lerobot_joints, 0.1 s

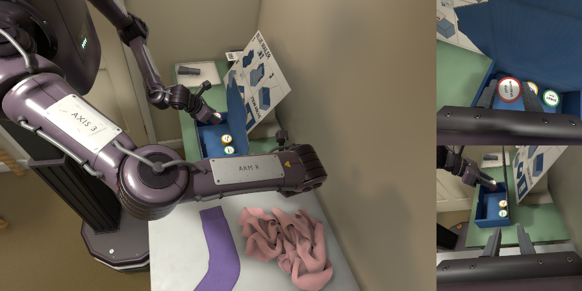R joints 67 41 -80 55 -69 39 -171, 563 -191 240, -5 76 -64, 100 6 0, 28. L joints 22 25 -82 93 60 -69 -138, 473 99 121, 66 23 -72, 32 -95 -1, 43. Torso joints 894. Base. Camera 350 -600 855, 12 59 -80, 99 -14 5
{"right_j1.pos": 66.9, "right_j2.pos": 41.3, "right_j3.pos": -80.0, "right_j4.pos": 54.6, "right_j5.pos": -68.6, "right_j6.pos": 38.9, "right_j7.pos": -171.4, "right_grip.pos": 26, "left_j1.pos": 22.5, "left_j2.pos": 24.7, "left_j3.pos": -82.1, "left_j4.pos": 92.5, "left_j5.pos": 59.9, "left_j6.pos": -69.1, "left_j7.pos": -138.0, "left_grip.pos": 39, "t1.pos": 894.0, "forward.pos": 0.0, "left.pos": 0.0, "turn_left.pos": 0.0}

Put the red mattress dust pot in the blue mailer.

{"right_j1.pos": 67.0, "right_j2.pos": 41.3, "right_j3.pos": -80.0, "right_j4.pos": 54.6, "right_j5.pos": -68.6, "right_j6.pos": 39.0, "right_j7.pos": -171.4, "right_grip.pos": 26, "left_j1.pos": 21.6, "left_j2.pos": 24.3, "left_j3.pos": -80.7, "left_j4.pos": 91.3, "left_j5.pos": 58.0, "left_j6.pos": -68.0, "left_j7.pos": -136.9, "left_grip.pos": 27, "t1.pos": 894.0, "forward.pos": -0.1, "left.pos": 0.0, "turn_left.pos": 0.0}
